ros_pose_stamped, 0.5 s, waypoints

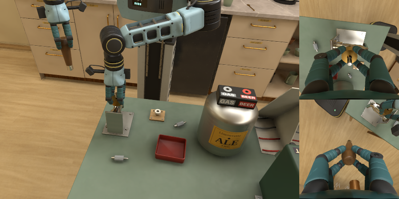R 475 -204 1108, 0 0 -100, 79 62 0, 11, tips 19 -14 130, 19 13 130, -19 12 130, -19 -13 130. L 525 -6 953, 0 0 -100, -98 -22 0, 14, tips 19 15 130, 19 -15 130, -19 -14 130, -19 16 131. Camera 1074 231 1464, -74 -16 -65, -25 97 4
right_pose: {position: {x: 0.4747, y: -0.2044, z: 1.1075}, orientation: {x: -0.436, y: -0.900, z: -0.002, w: 0.000}}
right_gripper: {position: 0.0112}
right_thumb: {thumb_x: 0.0187, thumb_y: -0.0144, thumb_z: 0.1299}
right_index: {index_x: 0.0186, index_y: 0.0129, index_z: 0.1298}
right_middle: {middle_x: -0.0186, middle_y: 0.0116, middle_z: 0.1300}
right_ring: {ring_x: -0.0186, ring_y: -0.0128, ring_z: 0.1302}
left_pose: {position: {x: 0.5248, y: -0.0059, z: 0.9530}, orientation: {x: 0.780, y: -0.626, z: -0.003, w: 0.000}}
left_gripper: {position: 0.0143}
left_thumb: {thumb_x: 0.0193, thumb_y: 0.0154, thumb_z: 0.1302}
left_index: {index_x: 0.0186, index_y: -0.0151, index_z: 0.1302}
left_middle: {middle_x: -0.0186, middle_y: -0.0139, middle_z: 0.1304}
left_ring: {ring_x: -0.0186, ring_y: 0.0157, ring_z: 0.1311}

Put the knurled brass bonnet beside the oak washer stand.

right_pose: {position: {x: 0.4748, y: -0.2046, z: 1.1076}, orientation: {x: -0.436, y: -0.900, z: -0.002, w: 0.001}}
right_gripper: {position: 0.0003}
right_thumb: {thumb_x: 0.0179, thumb_y: -0.0066, thumb_z: 0.1264}
right_index: {index_x: 0.0216, index_y: -0.0011, index_z: 0.1238}
right_middle: {middle_x: -0.0156, middle_y: -0.0004, middle_z: 0.1249}
right_ring: {ring_x: -0.0156, ring_y: 0.0001, ring_z: 0.1244}
left_pose: {position: {x: 0.5255, y: -0.0069, z: 0.9536}, orientation: {x: 0.999, y: -0.036, z: 0.000, w: 0.001}}
left_gripper: {position: 0.0001}
left_thumb: {thumb_x: 0.0190, thumb_y: 0.0068, thumb_z: 0.1271}
left_index: {index_x: 0.0186, index_y: -0.0014, index_z: 0.1252}
left_middle: {middle_x: -0.0186, middle_y: 0.0007, middle_z: 0.1240}
left_ring: {ring_x: -0.0186, ring_y: -0.0021, ring_z: 0.1236}
